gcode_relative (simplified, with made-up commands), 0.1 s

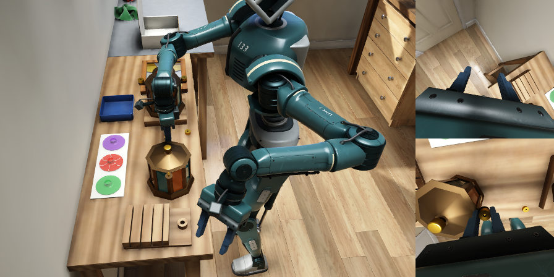R 378 120 150, 0 0 -100, 14 -99 0, 24. L 258 622 274, 29 31 -90, 73 -68 0, 60. Base. Camera 300 1080 1033, -5 -73 -69, -100 6 0

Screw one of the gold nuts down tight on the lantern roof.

T1 G91 G1 X0.0 Y0.0 Z0.0 A0.0 B0.0 C-12.0 S17.8
